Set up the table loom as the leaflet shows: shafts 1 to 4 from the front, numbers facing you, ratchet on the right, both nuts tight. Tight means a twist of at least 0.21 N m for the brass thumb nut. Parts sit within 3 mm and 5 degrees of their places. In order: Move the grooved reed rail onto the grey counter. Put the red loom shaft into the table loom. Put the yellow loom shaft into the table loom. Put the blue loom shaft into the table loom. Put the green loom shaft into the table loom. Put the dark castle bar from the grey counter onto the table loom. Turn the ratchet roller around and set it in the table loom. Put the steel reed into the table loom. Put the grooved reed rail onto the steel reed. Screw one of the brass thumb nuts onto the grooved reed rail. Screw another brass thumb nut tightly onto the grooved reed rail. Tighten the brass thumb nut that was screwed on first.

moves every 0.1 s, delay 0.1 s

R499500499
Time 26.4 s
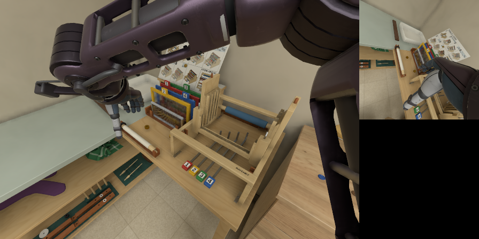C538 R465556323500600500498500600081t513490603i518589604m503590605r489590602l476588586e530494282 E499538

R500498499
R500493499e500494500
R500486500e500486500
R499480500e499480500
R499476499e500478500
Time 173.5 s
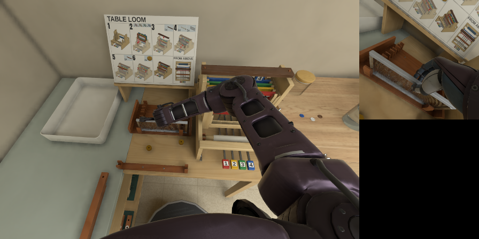C556 R477650351486599501507500600011t513526605i520551606m505548606r492534555l482533550e538570317 E490556

Rt500501500i500494500m500499499
Rt500503499i500495499m500497498
Rt500508497i499497498m500495497
Rt501514496i499497498m500493497r500500498l500501498
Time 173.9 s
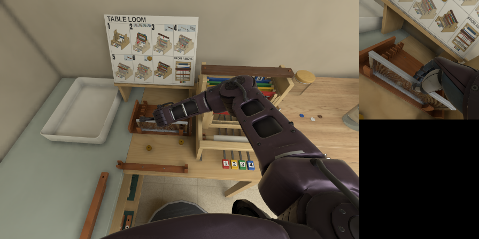C556 R477650351486599501507500600007t513526605i520546606m505547606r492534555l482533550e538570317 E490556

R499500499t501517495i498495498m500492497l501500498
R499498499t502515495r500500497l501501498
R499488499l501501498
R499476499i499494497r500500498
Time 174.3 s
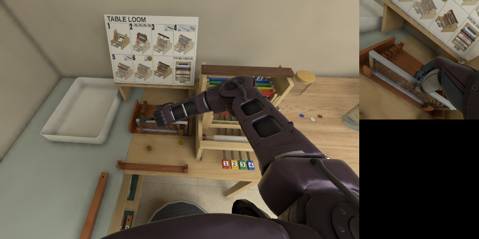C556 R477650351487599500507500600006t513529605i520547606m506547606r492534553l482533548e538570317 E490556

R500467499
R500463498r500500498l500500498e507474506
R500457499e507469506
R499450499e508466505
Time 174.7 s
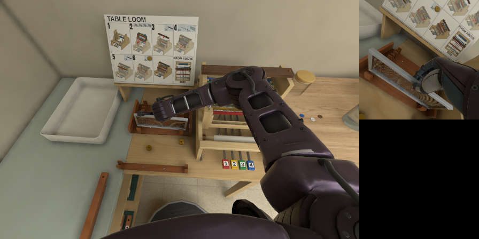C556 R477639351486599501507500600005t513528605i520546605m506547607r492534551l482534546e541563319 E490556

R499444499r500500498l500500498e512465503
R499442499e510463502
R500440499e506457500
R501441498r500501499l500501499e505451497
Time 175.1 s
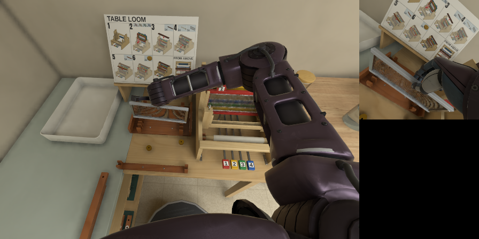C556 R477618351486599501507500600005t513529605i520547605m506546606r492534549l482534544e545549320 E490556

R505441498e511459495
R512445498e521469492
R523448499e532472489
R534455498500500501500i499494498r500501499e539477486
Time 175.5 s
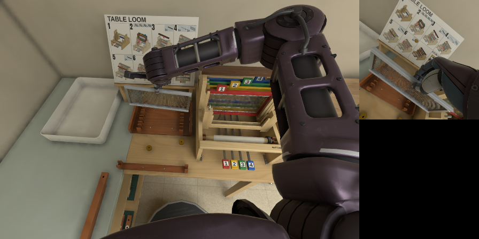C556 R480595351486599501507500600005t513529605i520547605m506546606r492534548l482535543e550533319 E490556

R544465497e548484482
R552476496500500501500e553492478
R555487496500500501500e554499475
R557494497500500501500e555505471
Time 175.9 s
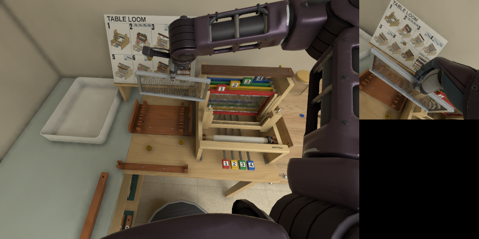C556 R494581351485599501507500600005t514529605i520547605m506546607r492535547l482535543e568526312 E490556

R556498497500500501500e552509468
R556499496499500501500e549513465
R557499496500500501500e546514461
R557500496500500501500
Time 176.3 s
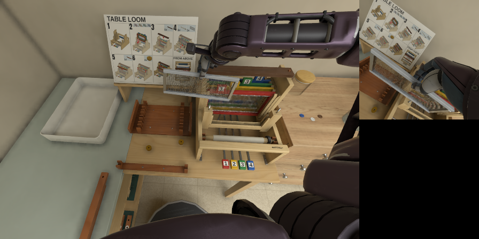C556 R520579350483598501507500600005t514529605i521547605m506546607r492535547l482535543e588529299 E490556

R557500496500500501500
R557499497500500501500
R557499497500500501500t500513496m498491495r499501499
R556501497500500501500
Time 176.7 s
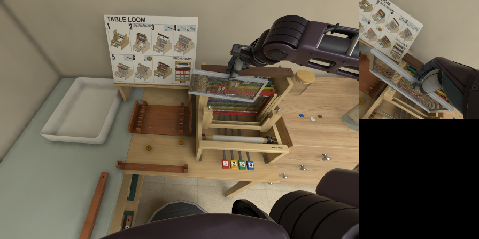C556 R540579349481598501507500600005t514529605i521547605m506546607r492535547l482535543e604537283 E490556

R550511497500500501500
R542522498t501514495m500492496
R524531499
R509533499
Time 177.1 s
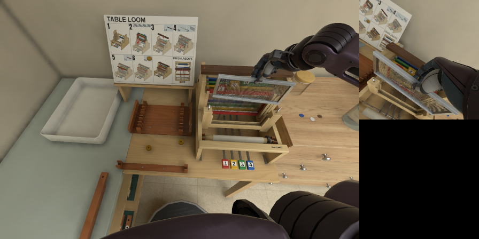C556 R564584348479598501506500600005t513528605i520547605m505546606r491536547l482535543e611544269 E490556

R499525499500500500500
R498515500
R498507500
R499504499
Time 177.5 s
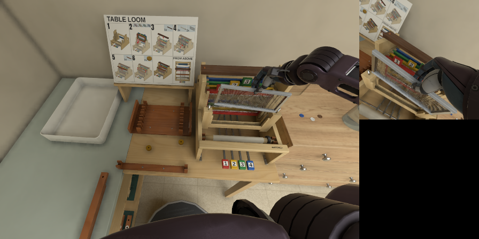C556 R566594348479598501506501600005t513528605i521547605m506546606r491536547l482535543e611546268 E490556

hold
hold
hold
R498503501501497501500
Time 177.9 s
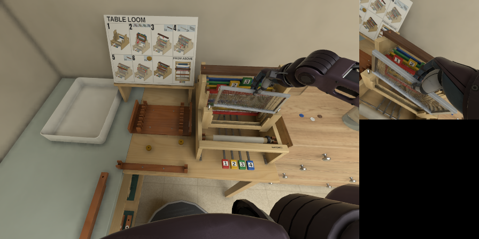C556 R566596348479598501506501600005t513528605i521547605m506546606r491536547l482535543e611546268 E490556

R498506502501494501500
R498509501501495501500
R499510500
R500509499
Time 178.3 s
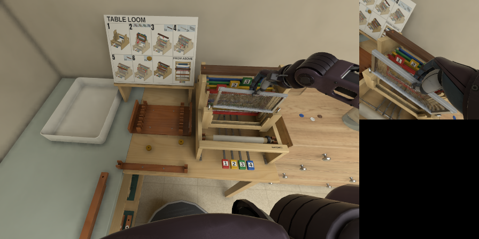C556 R566598349477597501501500600005t513528605i521547605m506546606r491536547l482535543e611546268 E490556

R502505499
R503503499500500499500
R503502500500500498500
R501503500500500498500
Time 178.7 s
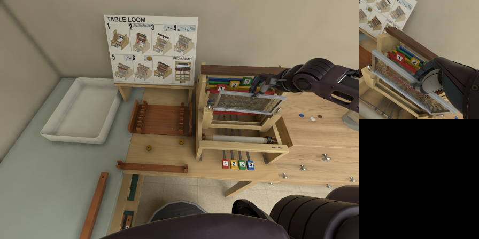C556 R567601349477597501500499600005t513528605i521547605m506546606r491536547l482535543e611547268 E490556

R499505499
R498507499500500499500
R497507499500500499500
R496506500500500498500
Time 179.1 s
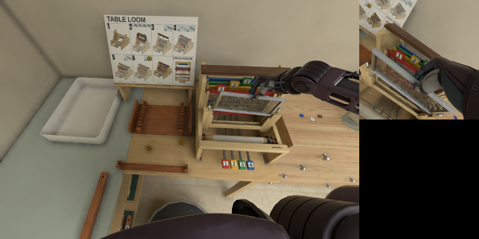C556 R567603349479598501500499600005t513528605i521547605m506546606r491536547l482535543e611547269 E490556

R494504500500500497500
R494502500500500496500
R494501500500500497500
R496500499500500498500
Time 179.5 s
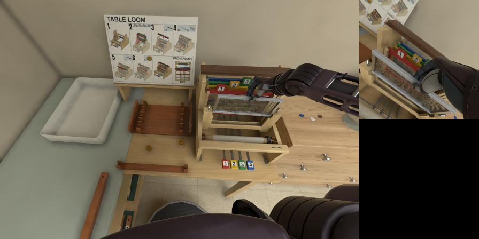C556 R566605349483599501500499600005t513528605i521547605m506546606r491536547l482535543e610547271 E490556

hold
R499499499
hold
hold
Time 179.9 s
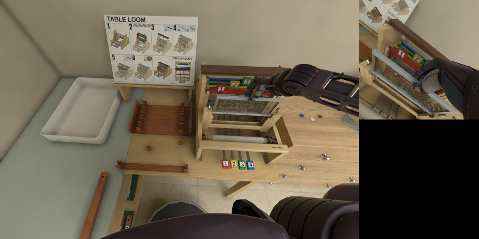C556 R565606349485599501500499600005t513528605i521547605m506546606r491536547l482535543e610547271 E490556

R498500499t500514495m499493497
R498501499501500499500
R498503499
R499504499
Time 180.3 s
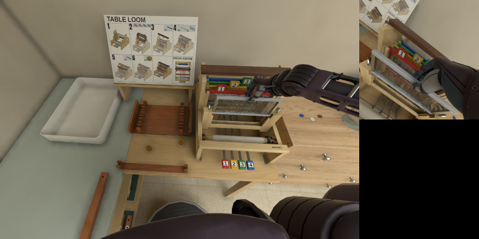C556 R565606349485599501500499600005t513528605i521547605m506546606r491536547l482535543e610547272 E490556

R499505499
R499504499
R499503499
R498504499
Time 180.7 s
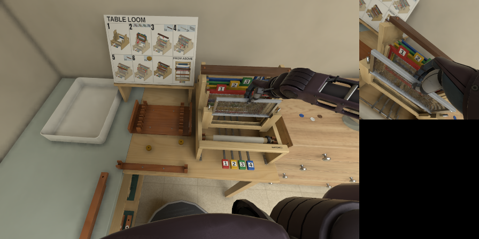C556 R565608349485599501500499600005t513529605i521547605m506546606r491536547l482535543e610547272 E490556

R498498500
hold
hold
hold
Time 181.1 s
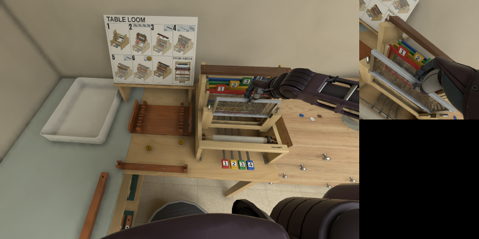C556 R565608349485599501500499600005t512529604i520547605m506546606r491536547l482535543e610547272 E490556

Rt503514496m499492496
hold
R499498499
R498496499
R498494500
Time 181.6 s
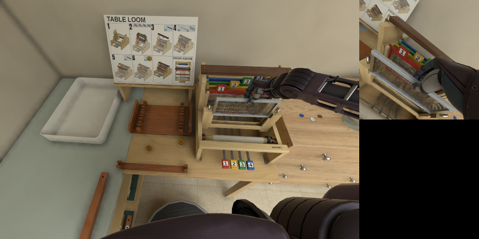C556 R565608349485599501500499600005t513529605i521547605m506546606r491536547l482535543e610547272 E490556

R499494500
hold
R499497499
hold
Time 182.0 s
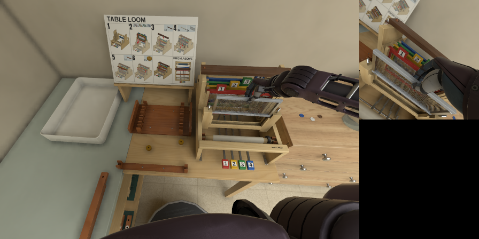C556 R565606349485599502500499600005t513529605i521547605m505546606r491536547l482535543e610547272 E490556

hold
hold
hold
R498500499500499499500
R498502499
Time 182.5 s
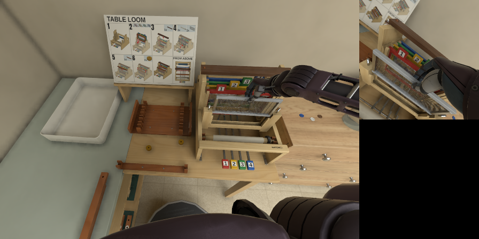C556 R565606349485599502500499600005t513529605i521547605m505546606r491536547l482535543e610547272 E490556

R498503500500499499500
R499504500
R499504499
R499504498
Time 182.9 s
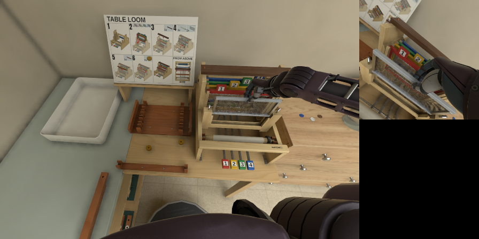C556 R565607349486599501499499600005t513529605i521547605m505546606r491536547l482535543e610547272 E490556

R499504498
R499504499
R499504500
R499503500
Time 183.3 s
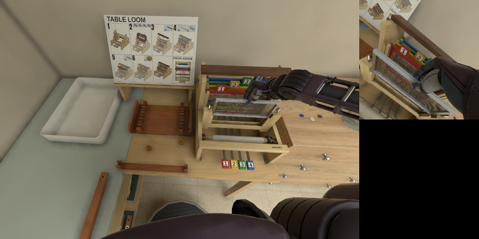C556 R565610349486599501499499600005t513528605i521547605m505546606r491536547l482535543e610547272 E490556

hold
hold
hold
R498509499
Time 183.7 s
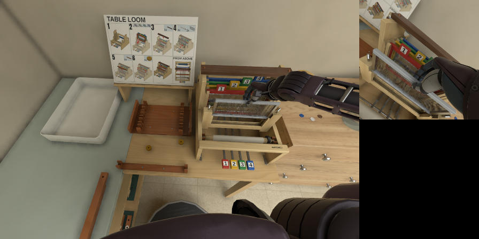C556 R565611349486599501499499600005t513528605i521547605m505546606r491536547l482535543e610548273 E490556

R498520499
R499528500500500499500
R499529500
R499525499
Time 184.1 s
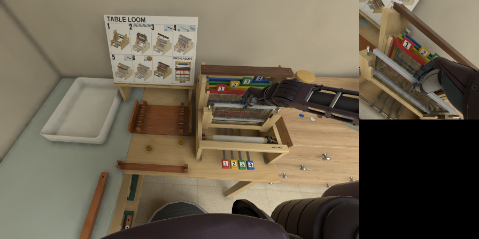C556 R565619349487599501499499600005t513529605i521547605m505546606r491536547l482535543e609549275 E490556

R499519499
R499513499
R499509499
R499504499
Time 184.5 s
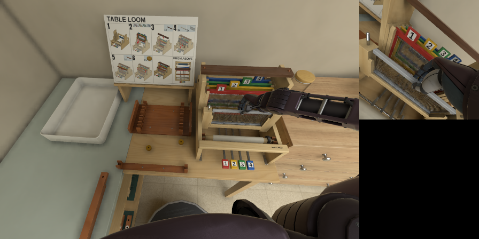C556 R565627349487599501499499600005t513529605i521547605m505546606r491536547l482535543e607551278 E490556

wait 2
Rt501507498i499497499m500497499
R499500500t499500500i500499500m500499500
Rt500498500i500502500m500502500
Rt500496500i500504500m500504500
Rt500491499i501511500m500514499r500500501l500500501
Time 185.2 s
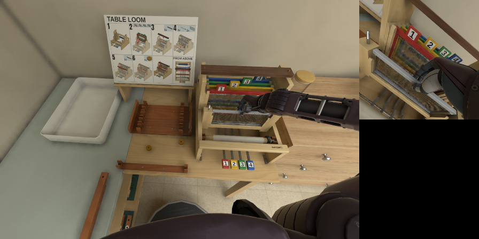C556 R565628349487599501499498600008t513527605i521548606m506547607r491536547l482535543e607551278 E490556

Rt500480499i500519500m500521499r501497503l501498503
Rt500485500i499517500r500499504l500498504
Rt500491500r500499503
Rr500500505l501499503
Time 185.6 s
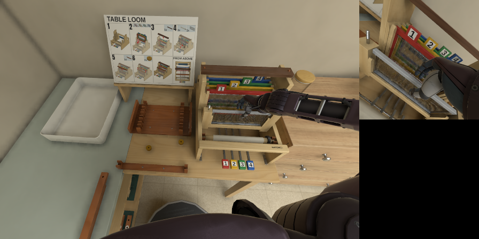C556 R565628349487599501499499600041t513511605i521564606m506565606r492534549l482533545e607551278 E490556

Rl501500503
Rr500500504l501500503
hold
Rr500500501l500500501
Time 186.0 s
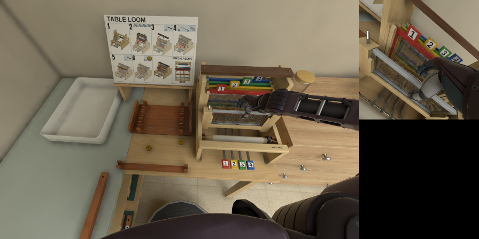C556 R565628349487599501499499600047t513509605i520568606m506569605r492534555l482533549e607551278 E490556

hold
R499493500
R499481500
R492472496500498500500
R479469490499495500500
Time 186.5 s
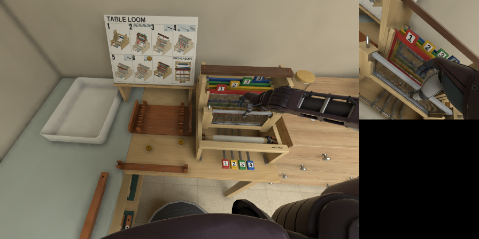C556 R565625349487599501499499600047t513509605i520568606m506569605r492534555l482533550e607551277 E490556

R464476485499492500500
R453487481499489500500e496495510
R447496479500488501500e492497517
R447500478500487501500e489499520
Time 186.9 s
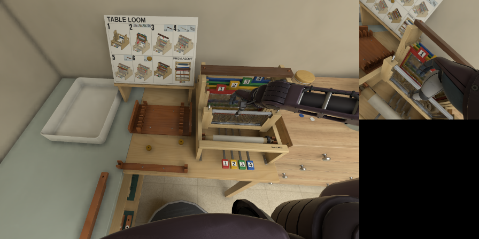C556 R550615343487599499487499599047t513509605i520568606m506569605r492534555l482533550e607549278 E490556

R447500477499487501500e488501522
R447500477499487501500e485501525
R447500478499488501500e480502529
R447500478499488500500e476504531
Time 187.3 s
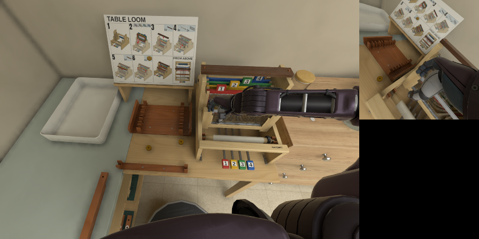C556 R529615333486599496470500595047t513509605i520568606m506569605r492534555l482533550e602548287 E490556

R447501477499487500500e473504532
R447503477500487501500e468507532
R448506478500488501500e464508532
R448508478499488501500
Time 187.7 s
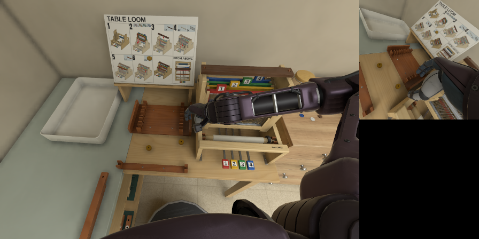C556 R508616324487599493453500588047t513509605i520568606m506569605r492534555l482533550e591550300 E490556

R448511478499488501500
R449514478500489501500
R450516478500489501500e454518521
R451519478500489501500e452519517
